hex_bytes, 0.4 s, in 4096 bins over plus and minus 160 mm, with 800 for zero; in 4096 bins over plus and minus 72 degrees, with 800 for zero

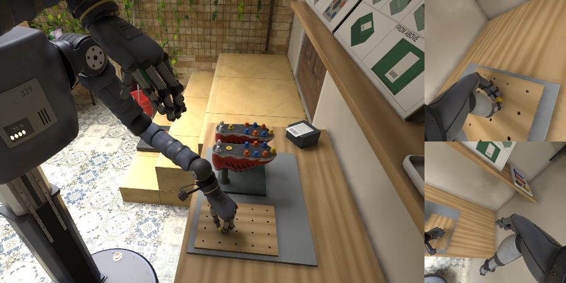R -106 230 415, 0 100 0, 89 0 -45, 96, tips 15 -12 123, 21 106 124, 4 106 125, -13 107 122, -28 104 102. L 32 806 560, 0 100 0, -75 0 66, 7, tips 15 -35 125, 23 -59 126, 6 -56 126, -10 -40 62, -21 -39 57. Base. Camera 843, 0 61 79, 100 0 0

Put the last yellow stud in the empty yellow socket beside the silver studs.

8008008008008008000008008008008008008008008008008008008008008008007EB818671800800886FFF8008008008008008008017FF7F38018017EB7F77F27DB800800800
